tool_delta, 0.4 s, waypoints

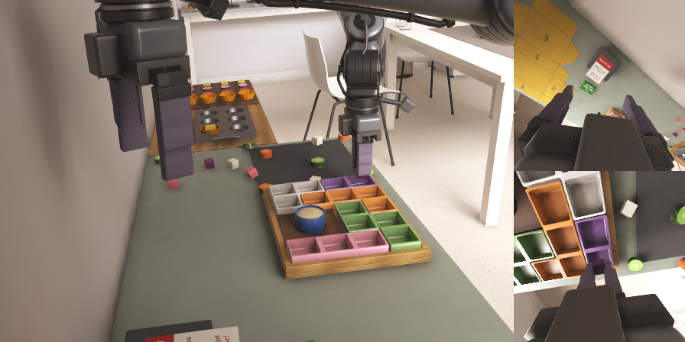R 191 447 981, 0 100 0, -11 0 99, 21. L -113 180 462, -3 100 -6, -57 3 82, 94. Base. Camera 517, -3 41 91, 100 7 0

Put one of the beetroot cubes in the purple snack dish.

R500501512500500498499 L500500500 B501500500
